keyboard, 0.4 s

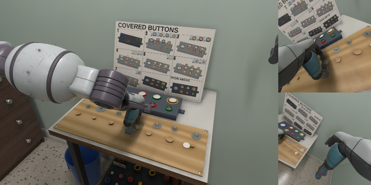R 272 160 306, 0 100 0, 34 0 94, 119, tips 21 -14 152, 30 130 154, 6 130 155. L -20 474 499, 1 100 1, -29 1 -96, 15, tips 24 -33 134, 26 -83 135, 9 -54 93. Camera 486, 0 55 83, 100 1 0

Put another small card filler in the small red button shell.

L> f8 x6 index 2 5 0
